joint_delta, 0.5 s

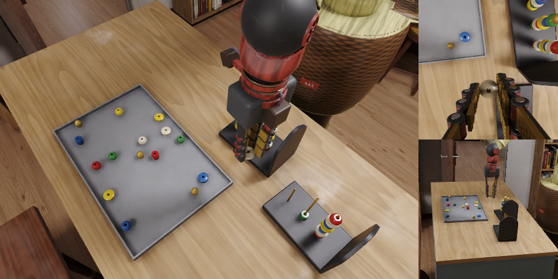R joints 0 18 30 83 -1 49 -68, 637 -4 201, 0 -1 -100, -93 37 0, 25. Torso joints 293. Base. Camera 920 93 668, -46 -31 -83, -55 84 0

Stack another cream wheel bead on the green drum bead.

R388486488500506525594497 B500500500
